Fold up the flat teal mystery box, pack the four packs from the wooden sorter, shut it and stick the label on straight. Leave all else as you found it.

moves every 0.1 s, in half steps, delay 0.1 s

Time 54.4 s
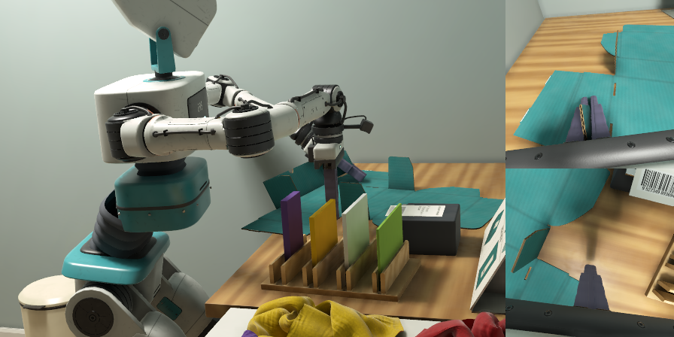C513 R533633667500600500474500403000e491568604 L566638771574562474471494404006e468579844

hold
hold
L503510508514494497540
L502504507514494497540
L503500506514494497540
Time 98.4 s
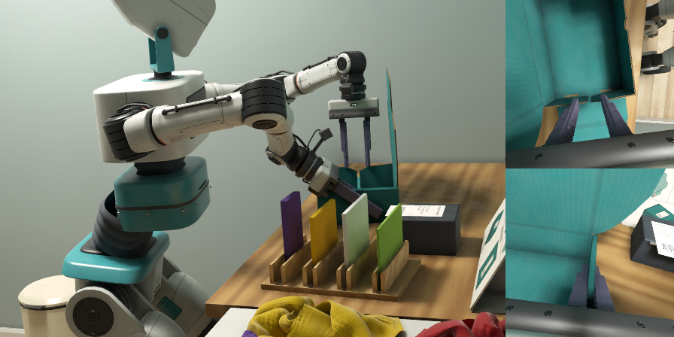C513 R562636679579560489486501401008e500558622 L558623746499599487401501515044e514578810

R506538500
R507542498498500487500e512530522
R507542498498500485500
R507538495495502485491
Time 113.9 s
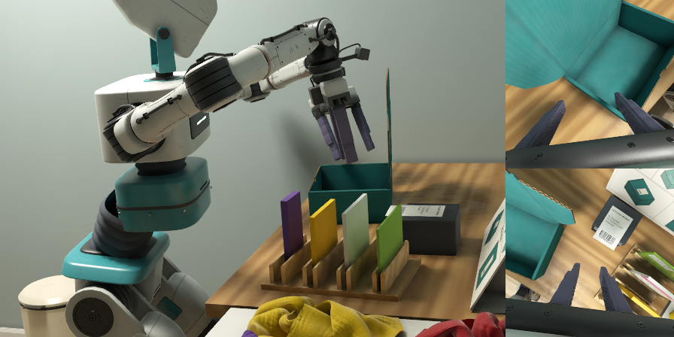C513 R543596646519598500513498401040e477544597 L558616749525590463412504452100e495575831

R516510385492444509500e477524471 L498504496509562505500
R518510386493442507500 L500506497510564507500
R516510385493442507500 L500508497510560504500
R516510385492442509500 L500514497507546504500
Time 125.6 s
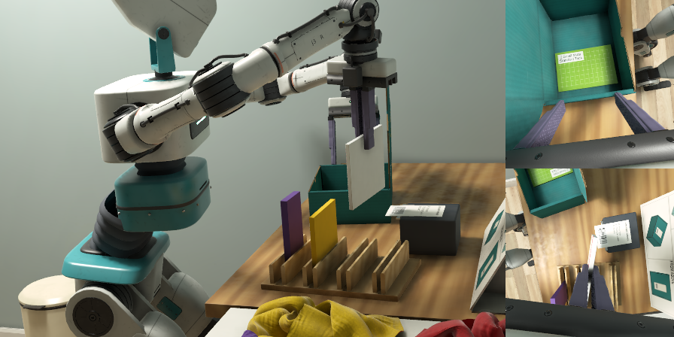C513 R548584631502599512576506435007e481547599 L557622747493593465402500519100e507577819

R470492613515560508500e499490504
R471496617516560509500e503492508
R482504614519552509500e510498512
R498514606519540509500e518502519
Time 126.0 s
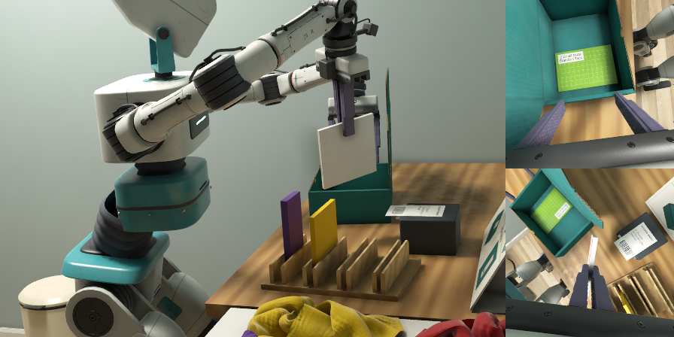C513 R542583656504598521540518410007e481544601 L557622747493593465402500519100e507577819

R512524606522530509500e525506526
R521530611524526509500
R523532614526526507500
R525532615526526507500
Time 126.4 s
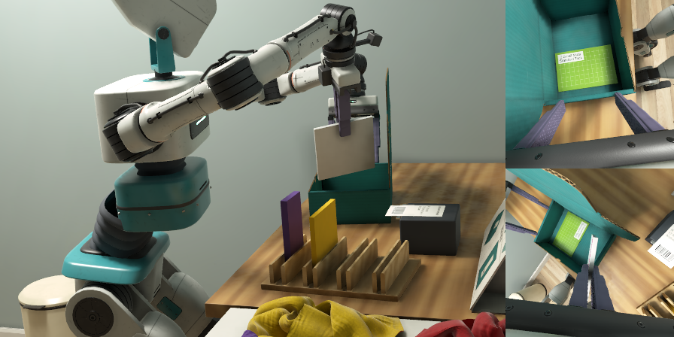C513 R544588681504593536516535408007e487545607 L557622747493593465402500519100e507577819

R525532615524526506500e531518537
R526532613524526506500e529518537
R526532613524526506500e529522540
R528532612526526507500e529526543
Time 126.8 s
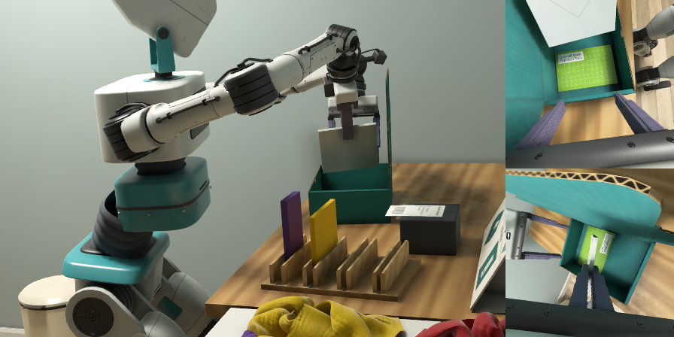C513 R549594706508586551495551414007e494550615 L557622747493593465402500519100e507577819

R521524584520520505500
R511512535
hold
hold
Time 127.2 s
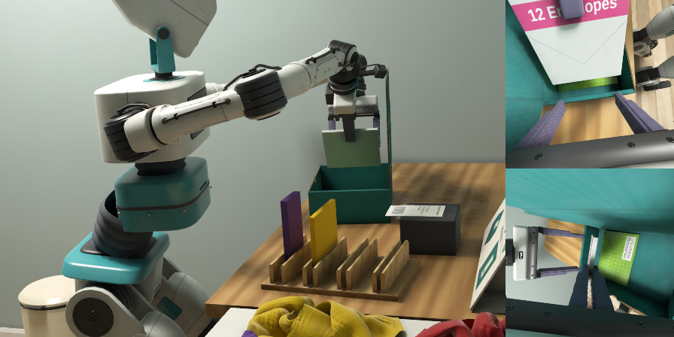C513 R552598720512580559485560421007e499554622 L557622747493593465402500519100e507577819

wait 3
R503502500
hold
hold
R501510501
R503546503
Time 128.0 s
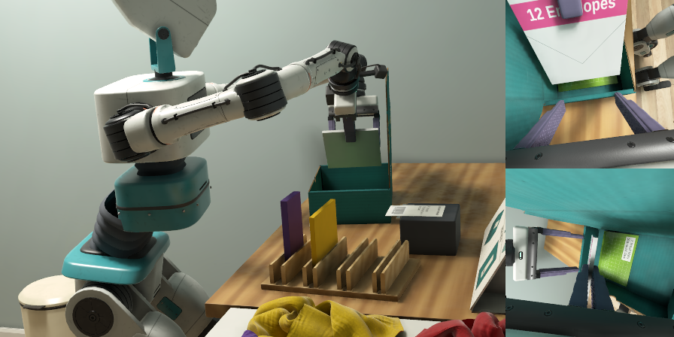C513 R553599720512580559485560421007e499554622 L557622747493593465402500519100e507577819

R507582504
R507588504
R504574501500500500517e506530500
R503542500
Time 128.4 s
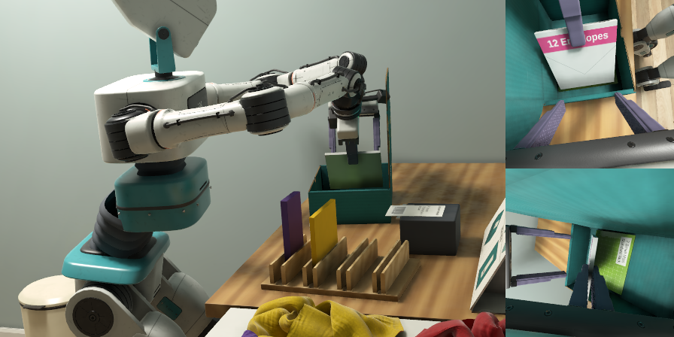C513 R553615721511580559485560421007e500561621 L557622747493593465402500519100e507577819

R501512501
hold
R501506496500500500526
R497530473
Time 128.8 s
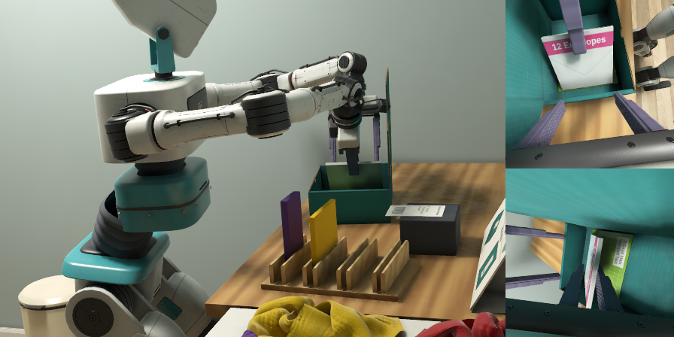C513 R553618721512580559485560421034e500563621 L557622747493593465402500519100e507577819

R492554449
R489564438
R490556437
R488502433e471496452
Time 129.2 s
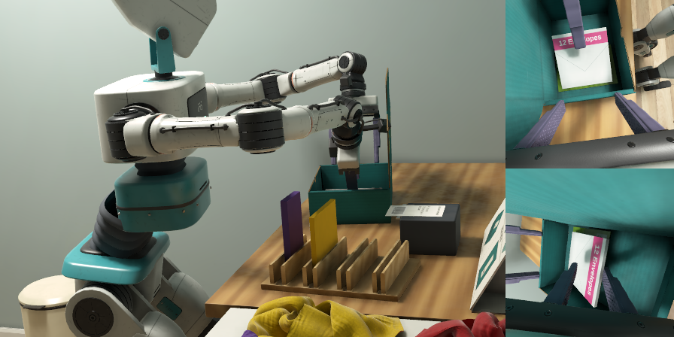C513 R551629710512580559485560422050e497569613 L557622747493593465402500519100e507577819

R487444428
R485418427497498500500
R484422423497494500494
R481436415491484498500
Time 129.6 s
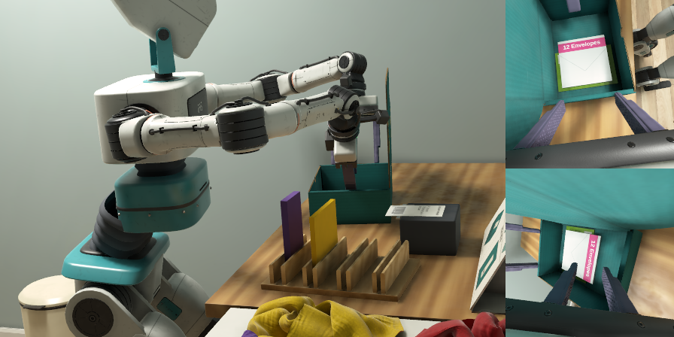C513 R548618694512580559486560421050e489566601 L557622747493593465402500519100e507578819

R474452403486472495500e463474466
R471468395480462492500
R468478390477454490500
R468482387476450491500
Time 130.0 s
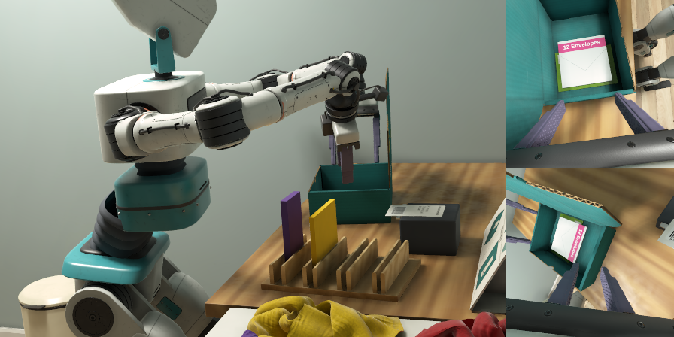C513 R542608672504586551508550414044e480561593 L557622747493593465402500519100e507577819

R468484387474450490500
R468484387474450490500e472482483
R469484385474450490500e468480482
R471482384474450490500e468484482
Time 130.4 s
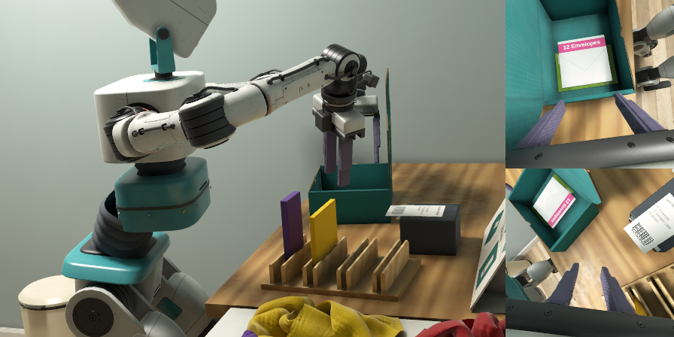C513 R534605646496594534544532416044e474559589 L557622747493593465402500519100e507577819

R472482382474450490500
R474482384474450490500
R472482385474452490500
R472480385473452488500
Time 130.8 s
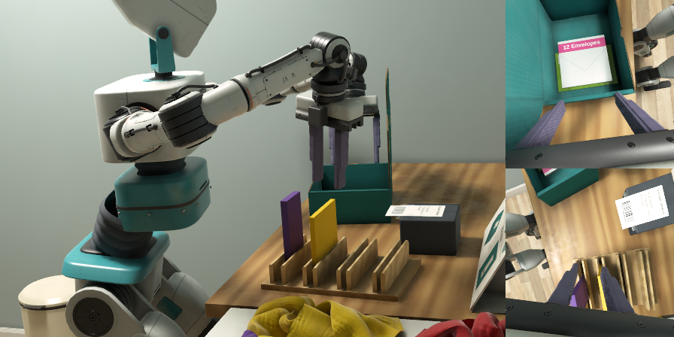C513 R528601621496599515575513435044e466557584 L557622747493593465402500519100e507577819

R477482392474454490500e454496479
R487490434483472495500
R498496479494490500500
hold
